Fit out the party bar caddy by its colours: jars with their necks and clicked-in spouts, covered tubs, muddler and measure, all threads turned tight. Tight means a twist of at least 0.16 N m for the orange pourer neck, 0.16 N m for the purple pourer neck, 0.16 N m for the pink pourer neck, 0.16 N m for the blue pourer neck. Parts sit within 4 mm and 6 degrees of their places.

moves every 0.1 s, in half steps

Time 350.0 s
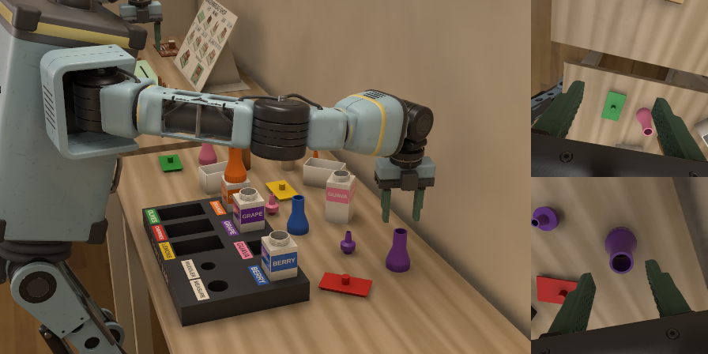C526 R566683573500600500600500508053e503614531 L412640745500600500595500531070e339609748

R504538500
R504556500
R502564500
R502554502
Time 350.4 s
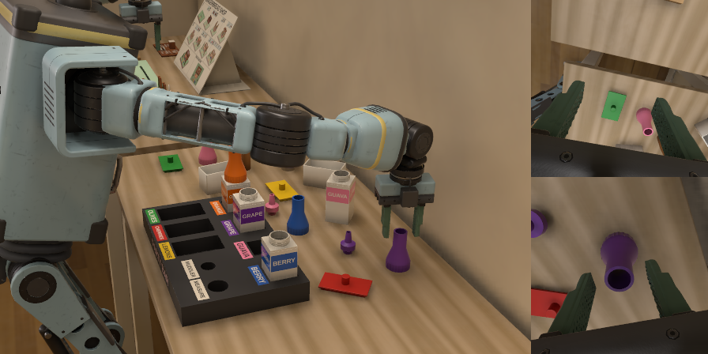C526 R567694573500600500600500507053e504620533 L413640745500600500595500531070e339609748

R502536500
R500518500
hold
hold
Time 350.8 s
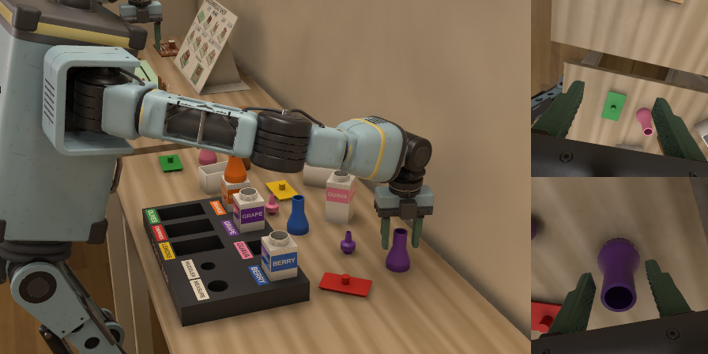C526 R567699573500600500600500507053e504622535 L412640745500600500595500531070e339609748

R500500500500500500471
hold
hold
hold
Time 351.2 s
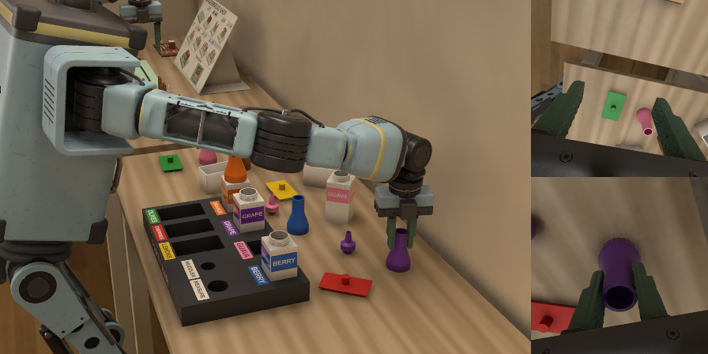C526 R567699573500600500600500507028e504622535 L412640745500600500595500531070e339609748

hold
hold
R500500500500500500495
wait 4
R498480500
R494460502500498500500
R472438511500488500500
